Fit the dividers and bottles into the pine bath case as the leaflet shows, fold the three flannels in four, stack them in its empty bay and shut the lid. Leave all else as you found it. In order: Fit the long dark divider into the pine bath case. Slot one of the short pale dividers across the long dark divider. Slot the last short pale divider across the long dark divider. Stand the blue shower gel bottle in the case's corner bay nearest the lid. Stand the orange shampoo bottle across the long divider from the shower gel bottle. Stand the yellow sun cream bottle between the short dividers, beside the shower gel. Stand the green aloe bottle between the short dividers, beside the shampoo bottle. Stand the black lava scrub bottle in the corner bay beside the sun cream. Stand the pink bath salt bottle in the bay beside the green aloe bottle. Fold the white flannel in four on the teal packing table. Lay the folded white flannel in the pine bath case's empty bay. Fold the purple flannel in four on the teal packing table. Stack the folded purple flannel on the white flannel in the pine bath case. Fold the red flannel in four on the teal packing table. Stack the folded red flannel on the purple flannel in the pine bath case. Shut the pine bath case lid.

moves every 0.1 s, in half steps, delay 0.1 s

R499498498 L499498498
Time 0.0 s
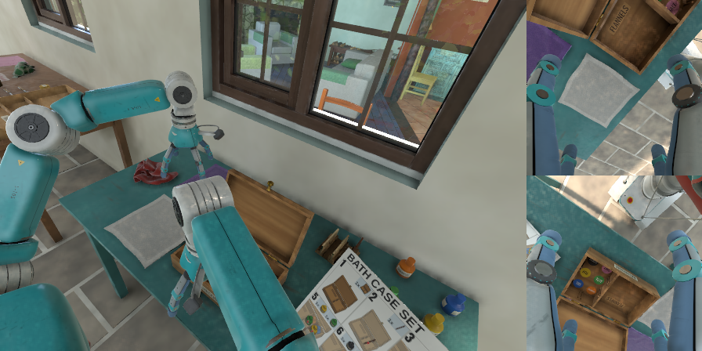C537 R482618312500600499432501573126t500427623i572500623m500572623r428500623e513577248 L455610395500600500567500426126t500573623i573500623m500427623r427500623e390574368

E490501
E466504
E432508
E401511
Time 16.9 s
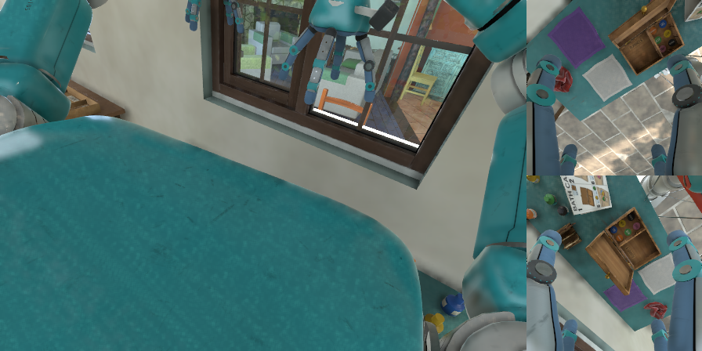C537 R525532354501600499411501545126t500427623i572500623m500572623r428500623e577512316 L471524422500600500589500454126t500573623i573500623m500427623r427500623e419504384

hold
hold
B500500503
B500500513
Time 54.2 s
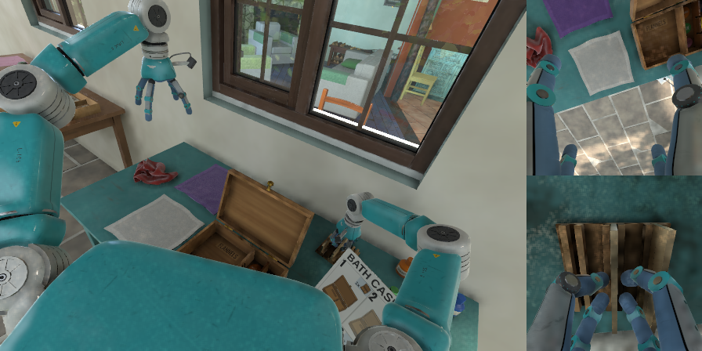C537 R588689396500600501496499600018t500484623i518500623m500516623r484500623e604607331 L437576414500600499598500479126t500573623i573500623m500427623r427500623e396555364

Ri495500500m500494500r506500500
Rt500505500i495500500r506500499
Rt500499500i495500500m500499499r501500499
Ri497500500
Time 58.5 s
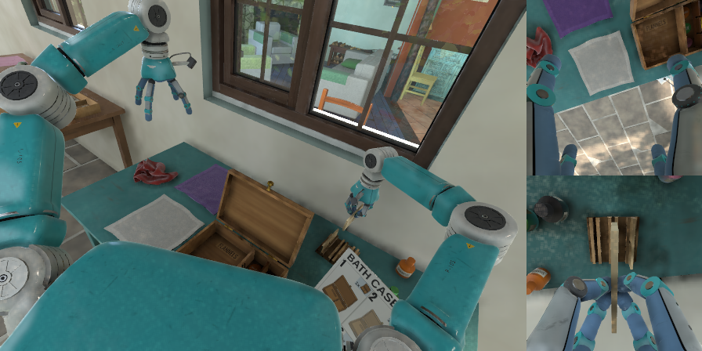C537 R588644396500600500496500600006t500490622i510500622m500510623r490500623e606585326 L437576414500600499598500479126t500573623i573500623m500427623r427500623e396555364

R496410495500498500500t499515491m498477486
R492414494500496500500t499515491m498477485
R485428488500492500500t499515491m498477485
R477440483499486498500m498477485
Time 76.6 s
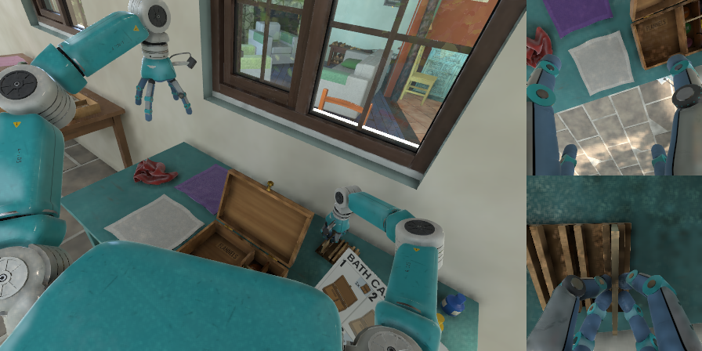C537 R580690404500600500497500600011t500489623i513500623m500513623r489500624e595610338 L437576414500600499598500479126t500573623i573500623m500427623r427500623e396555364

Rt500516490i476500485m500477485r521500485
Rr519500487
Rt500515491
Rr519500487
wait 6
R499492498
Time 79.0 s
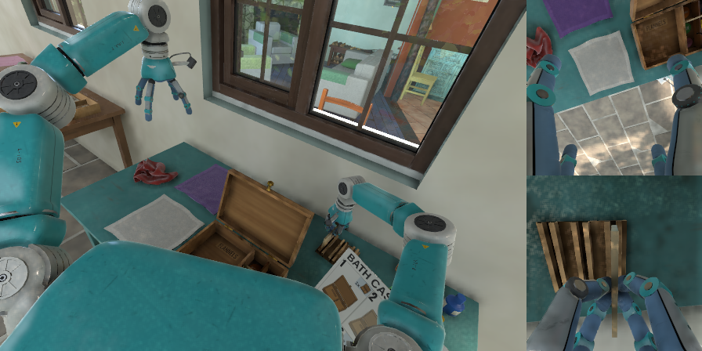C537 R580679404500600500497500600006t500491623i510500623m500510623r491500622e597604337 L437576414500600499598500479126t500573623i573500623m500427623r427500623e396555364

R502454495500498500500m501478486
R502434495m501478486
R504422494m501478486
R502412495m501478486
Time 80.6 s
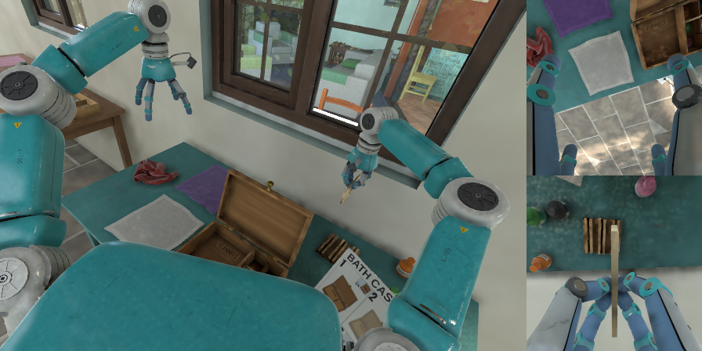C537 R577619399500600500486500599006t500491623i510500623m500510623r491500622e598574330 L437576414500600499598500479126t500573623i573500623m500427623r427500623e396555364

R453482457500468500500m502478486e510482480
R452486455500468500500m502478486
R452488453500468500500t501515491m502478485
R452486455500468500500t501515491m502478485
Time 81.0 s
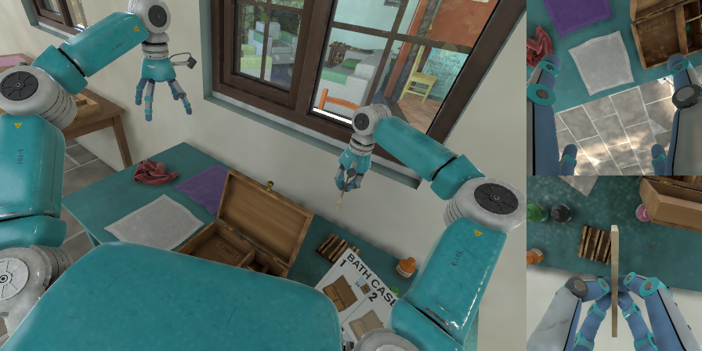C537 R567616390501600500464500593006t500491623i510500623m500510623r491500622e600571326 L437576414500600499598500479126t500573623i573500623m500427623r427500623e396555364

R451486456500466500500t501515491m502478485
R451486456500466500500t501515491m502478485
R452488455500466500500t501515491m502478486
R451490456500468500500t501515491m502478486
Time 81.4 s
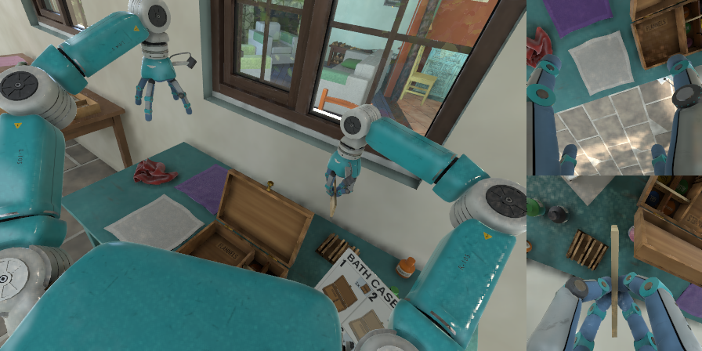C537 R557613381501600500442500581006t500491623i510500623m500510623r491500622e601569324 L437576414500600499598500479126t500573623i573500623m500427623r427500623e396555364

R449494457500468500500t501515491m502478486
R446500460500466500500t501515491m502478486e491490503
R445506464498466501500t501515491m502478486r520499486
R443514465498468501500t501515491i478499487m502478486r520499486
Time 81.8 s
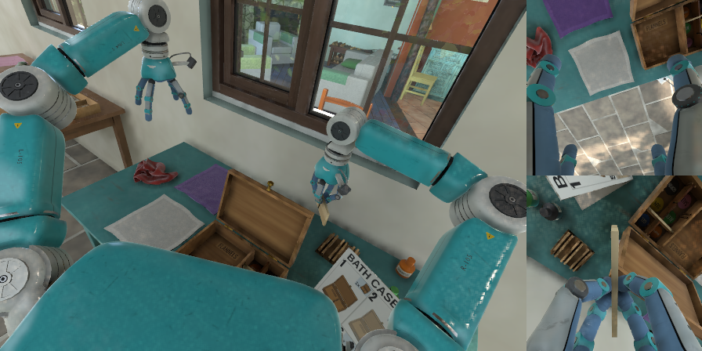C537 R546613373501600501424500565006t500491623i510500623m500510623r491500622e600568324 L437576414500600499598500479126t500573623i573500623m500427623r427500623e396555364

R442520467500468500500t501515491i478499487m502478486r520499486
R442520467500466500500t501515491i478499486m502478485r520499486
R440520468500466500500t501515491i478499486m502478486r520499486
R440522468501468502500t501515491i478499486m502478486r520499486
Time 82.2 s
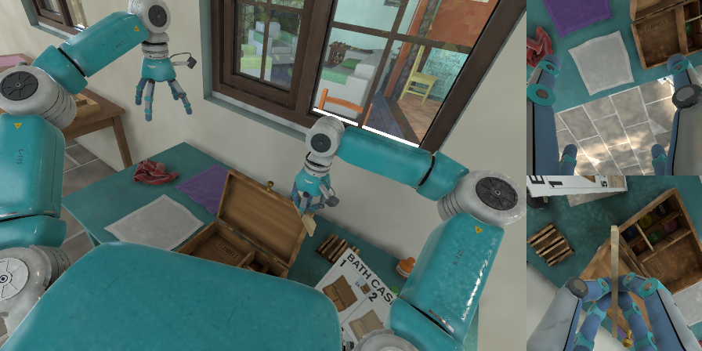C537 R534617366501600500410500544006t500491623i510500623m500510623r491500622e596568328 L437576414500600499598500479126t500573623i573500623m500427623r427500623e396555364

R441522470501468502500t501515491i478499486m502478486r520499486
R441522470500468500500t501515491i478499486m502478486r520499486
R442522467500466500500t501515491i478499486m503478486r520499486e461500527
R442522467500466500500t501515491i478499486m503478486r520499486
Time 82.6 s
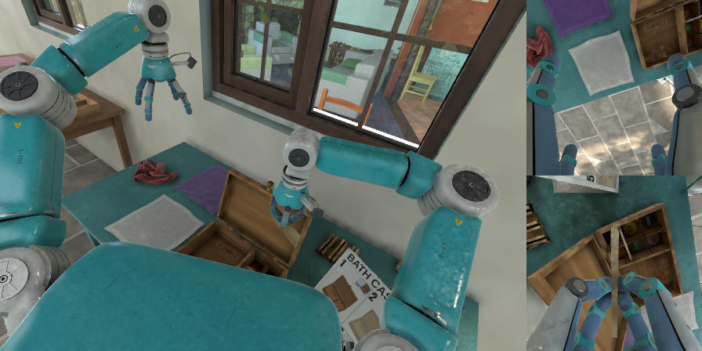C537 R521622359500600500402500521006t500491623i510500623m500510623r491500622e589570334 L437576414500600499598500479126t500573623i573500623m500427623r427500623e396555364

R443522469500468500500t501515491i478499486m503478486r520499486
R445528470500470500500t501515491i478499486m503478486r520499486
R450534473500472500500t501515491i478499486m503478486r520499486
R460544478500480500500t501515491i478499486m503478486r520499486
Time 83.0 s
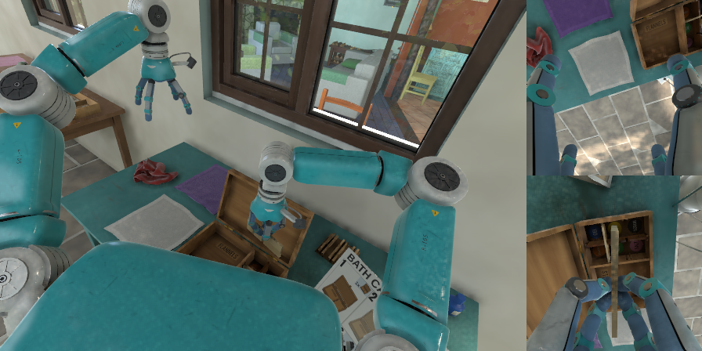C537 R509628353500600500400500497006t500491623i510500623m500510623r491500622e580571340 L437576414500600499598500479126t500573623i573500623m500427623r427500623e396555364

R471556485501486502500t501515491i478499486m503478486r520499486
R483570489501492502500t501515491i478499486m503478486r520499486
R492580494500496500500t501515491i478499486m503478486r520499486
R497586497500498500500t501515491i478499486m503478486r520499486e491546516
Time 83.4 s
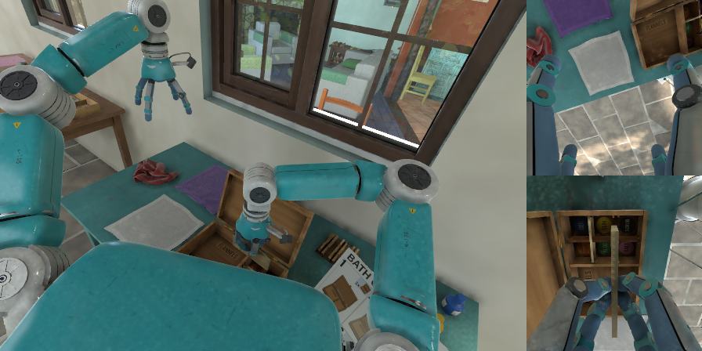C537 R503640350500600500401500485006t500491623i510500623m500510623r491500622e575578345 L437576414500600499598500479126t500573623i573500623m500427623r427500623e396555364

R497586497i478499486m503478486r520499486e490546514
R499582496i478499486m503478486r520499486
R499576496i478499486m503478486r520499486
R499564498t501515492i478499486m503478486r520499486
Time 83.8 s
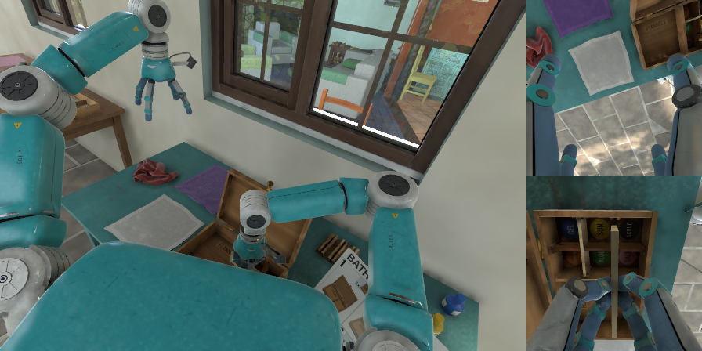C537 R502659349500600500401500484006t500491623i510500623m500510623r491500622e572588348 L437576414500600499598500479126t500573623i573500623m500427623r427500623e396555364

R499550498t501515492i478499486m503478486r520499486
R499532496t501515491i478499486m503478486r520499486
R499518496t501515491i478499486m503478486r520499486
R499506498t501515491i478499486m503478486r520499486
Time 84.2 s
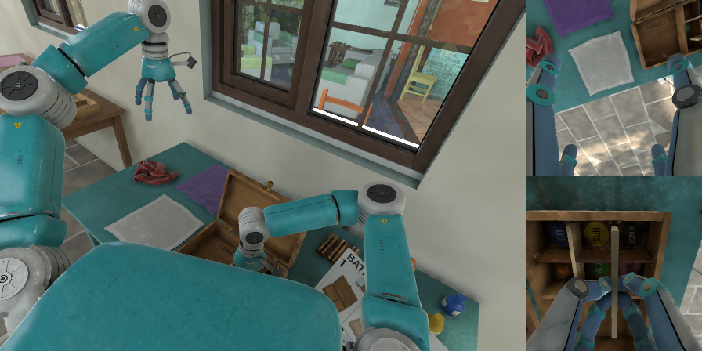C537 R502671349500600500401500484006t500491623i510500623m500510623r491500622e571596349 L437576414500600499598500479126t500573623i573500623m500427623r427500623e396555364

R500500500t501515491i478499486m503478486r520499486
Rt501515491i478499486m503478486r520499486
Rt501515491i478499486m503478486r520499486
Rt501515491i478499486m503478486r520499486
R499498498t501515491i478499486m503478486r520499486
R499500498497500499500t501515491i478499486m503478486r520499486
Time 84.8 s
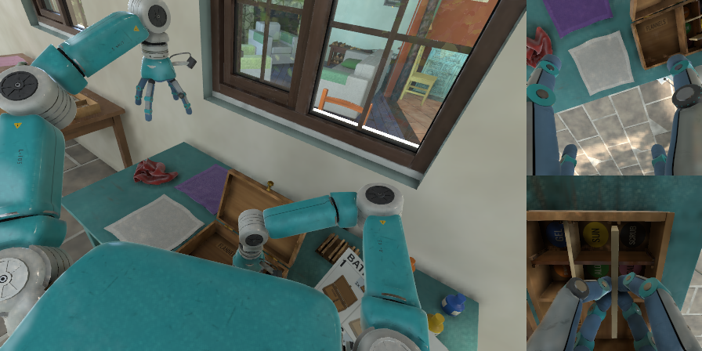C537 R502672349500600500401500484006t500491623i510500623m500510623r491500622e571596350 L437576414500600499598500479126t500573623i573500623m500427623r427500623e396555364

R499504498497500497500t501515491i478499486m503478486r520499486
R500506500496500495500t501515491i478499486m503478486r520499486
R499508498496500495500t501515491i478499486m503478486r520499486
R499508498497500497500t501515491i478499486m503478486r520499486
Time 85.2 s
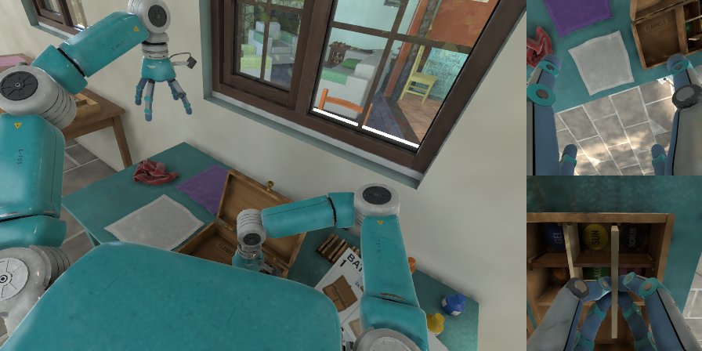C537 R502673349502600498401502484006t500491623i510500623m500510623r491500622e570597350 L437576414500600499598500479126t500573623i573500623m500427623r427500623e396555364

R501510497497500499500t501515491i478499486m503479486r520499486
R501510497t501515491i478499486m503479486r520499486
R499508498t501515491i478499486m503479486r520499486
R500508500t501515491i478499486m503479486r520499486
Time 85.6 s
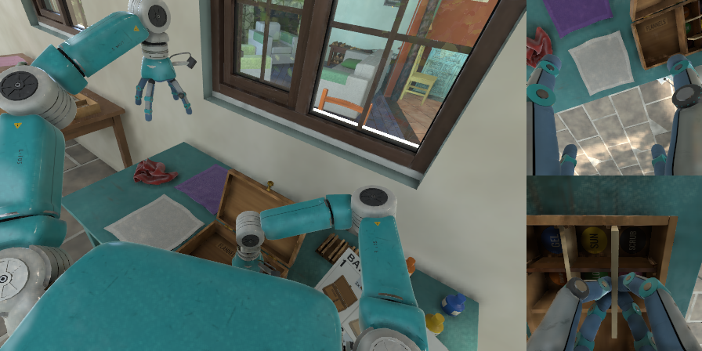C537 R502676349503600496401503484006t500491623i510500623m500510623r491500622e569599350 L437576414500600499598500479126t500573623i573500623m500427623r427500623e396555364

R500510500t501515491i478499486m503479486r520499486
R499510498t501515491i478499486m503479486r520499486
R499508498t501515491i478499486m503479486r520499486
R499508498t501515491i478499486m503479486r520499486
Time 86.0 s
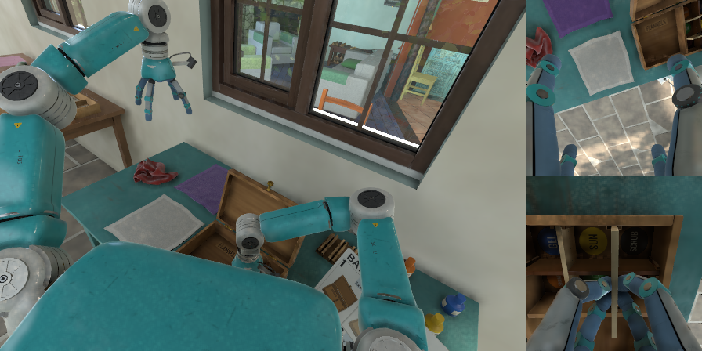C537 R502679349503600496401502484006t500491623i510500623m500510623r491500622e569601350 L437576414500600499598500479126t500573623i573500623m500427623r427500623e396555364

R499508498t501515491i478499486m503479486r520499486
R499510498t501515490i478499486m503479486r520499486
R499510498t501515490i478499486m503479486r520499486
R499508498t501515490i478499486m503479486r520499486
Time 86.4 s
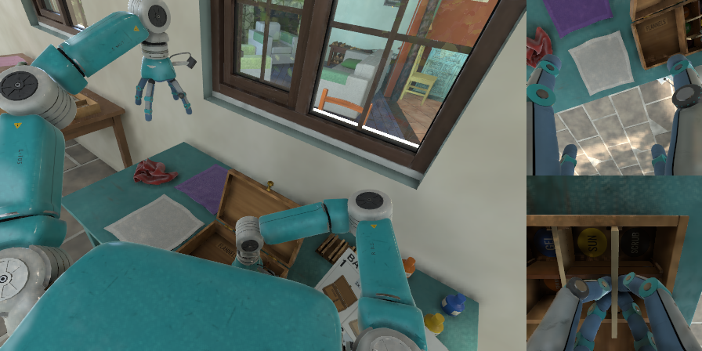C537 R502681349503600496401503484006t500491623i510500623m500510623r491500622e568602350 L437576414500600499598500479126t500573623i573500623m500427623r427500623e396555364

R499508498t501515491i478499486m503479486r520499486
R499510498t501515491i478499486m503479486r520499486
R499510498t501515491i478499486m503479486r520499486
R500508500t501515491i478499486m503479486r520499486
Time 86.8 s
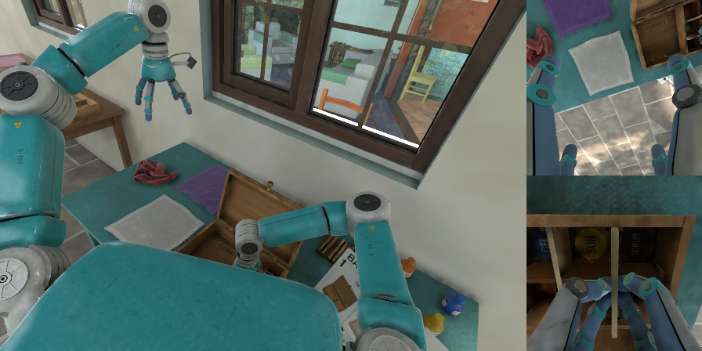C537 R502684349503600496401502484006t500491623i510500623m500510623r491500622e568604351 L437576414500600499598500479126t500573623i573500623m500427623r427500623e396555364

R500508500t501515491i478498486m503479486r520499486
R499508498t501515491i478498486m503479486r520499486
R499508498t501515491i478498486m503479486r520499486
R499504498t501515491i478498486m503479486r520499486
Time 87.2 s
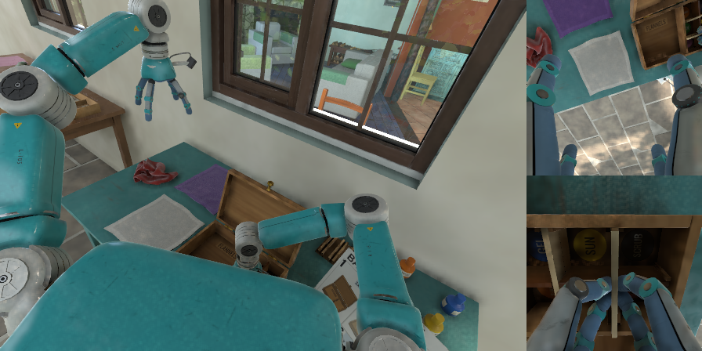C537 R502686349503600496401503484006t500491623i510500623m500510623r491500622e568606351 L437576414500600499598500479126t500573623i573500623m500427623r427500623e396555364

R499502498t501515491i478498486m504479486r520498486
Rt501515491i478498486m504479486r520498486
Rt501515491i478498486m504479486r520498486
Rt501515491i478498486m504479486r520498486
Rt501515491i478498486m504479486r520498486
Rt501512493i483499490m502484490r515499490
Rt500504498i494500497m501494497r506500497
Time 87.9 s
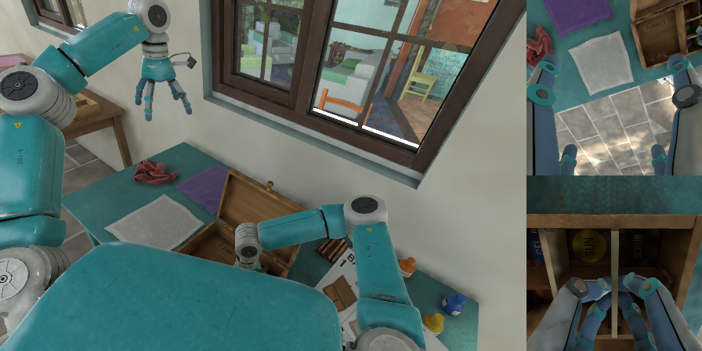C537 R502687349503600496401503484006t500491623i510500623m500510623r491500622e568606351 L437576414500600499598500479126t500573623i573500623m500427623r427500623e396555364

Rt500499500i501500500m500501500r499500500
Rt500498500i502500500m500502500r498500500
Rt500497500i503500500m500503500r497500500
Rt500496499i504500499m500504499r496500499
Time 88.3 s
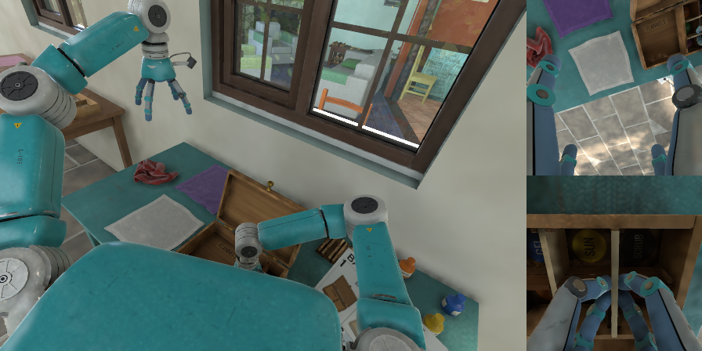C537 R502687349503600496401502484010t500489624i512500624m500512623r489500623e568606351 L437576414500600499598500479126t500573623i573500623m500427623r427500623e396555364

Rt500487499i512500499m500512499r487500500
Ri512500499m500512499r486500500
Rt500491500i509500500m500509500r491500501
Rt500497501i504500501m500504501
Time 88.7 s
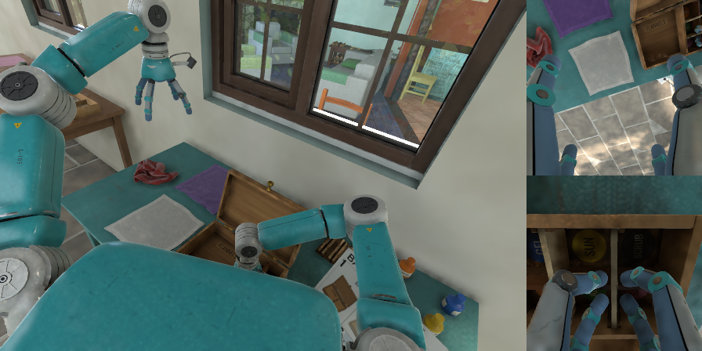C537 R502687349503600496401502484028t500479623i520500623m500520622r480500622e568606351 L437576414500600499598500479126t500573623i573500623m500427623r427500623e396555364

hold
hold
Ri499500500
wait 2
R501492497t500492500i508500500m500508500r492500500
R501482497t500488500i512500500m500512500r488500500e498484501
R499468498500502500500
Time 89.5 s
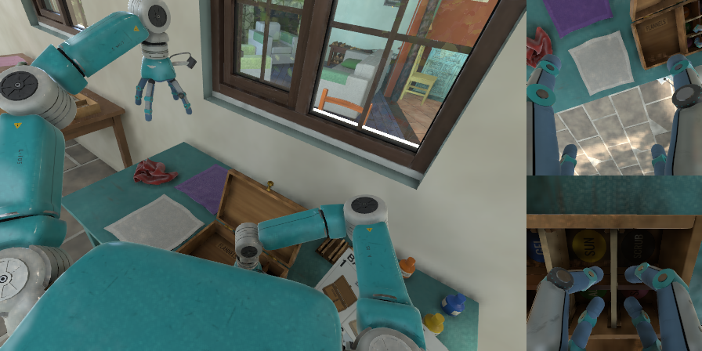C537 R502686349503600496401502484038t500474624i525500624m500525623r475500623e568606351 L437576414500600499598500479126t500573623i573500623m500427623r427500623e396555364

R499454498
R502436499500502500500
R506424498500504500500
R506414498502510499500
